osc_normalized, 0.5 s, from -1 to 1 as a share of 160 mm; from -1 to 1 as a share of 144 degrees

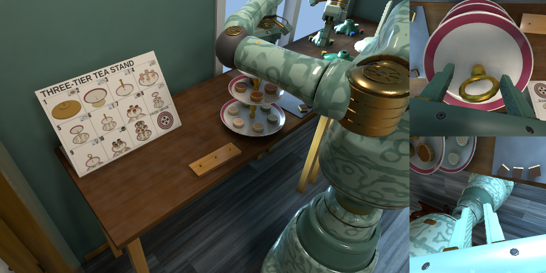R 328 -287 294, -8 42 -91, 15 -89 -42, 18. L 447 -58 279, 0 1 -100, 38 93 0, 68. Base. Camera 4 751 752, 48 -57 -67, -76 -65 0

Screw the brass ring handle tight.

[0.000, 0.000, 0.000, 0.000, 0.000, 0.000, 0.67, 0.000, 0.001, 0.052, 0.001, -0.001, 0.447, -0.24, 0.000, 0.000, 0.000]
